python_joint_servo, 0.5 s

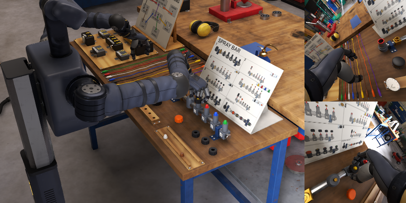R joints 82 1 -96 65 53 -100 118, 618 -12 954, 0 0 -100, 60 -80 0, 32, tips 12 21 125, 24 68 125, 6 68 125, -10 42 57, -22 41 52. L joints 92 76 -89 124 59 -73 63, 497 328 1061, 0 0 -100, -98 -18 0, 60, tips 15 -9 124, 24 -84 125, 6 -85 126, -10 -40 66, -21 -39 60. Torso joints 741. Base. Camera -232 -1348 1985, 35 76 -55, 89 -45 -5
right.servo_j([1.435, 0.011, -1.667, 1.141, 0.918, -1.740, 2.064])
right.gripper.move(0.032)
right.move_thumb(0.012, 0.021, 0.125)
right.move_index(0.024, 0.068, 0.125)
right.move_middle(0.006, 0.068, 0.125)
right.move_ring(-0.010, 0.042, 0.057)
right.move_little(-0.022, 0.041, 0.052)
left.servo_j([1.601, 1.328, -1.553, 2.168, 1.036, -1.280, 1.100])
left.gripper.move(0.060)
left.move_thumb(0.015, -0.009, 0.124)
left.move_index(0.024, -0.084, 0.125)
left.move_middle(0.006, -0.085, 0.126)
left.move_ring(-0.010, -0.040, 0.066)
left.move_little(-0.021, -0.039, 0.060)
torso.move(0.741)
base.move(0.000, 0.000, 0.000)

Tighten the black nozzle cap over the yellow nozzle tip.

right.servo_j([1.489, 0.349, -1.747, 1.523, 0.886, -1.070, 1.231])
right.gripper.move(0.036)
right.move_thumb(0.014, 0.021, 0.125)
right.move_index(0.024, 0.071, 0.126)
right.move_middle(0.006, 0.071, 0.125)
right.move_ring(-0.010, 0.040, 0.061)
right.move_little(-0.022, 0.040, 0.054)
left.servo_j([1.599, 1.328, -1.555, 2.168, 1.033, -1.277, 1.101])
left.move_middle(0.006, -0.085, 0.125)
left.move_little(-0.022, -0.039, 0.059)
torso.move(0.742)
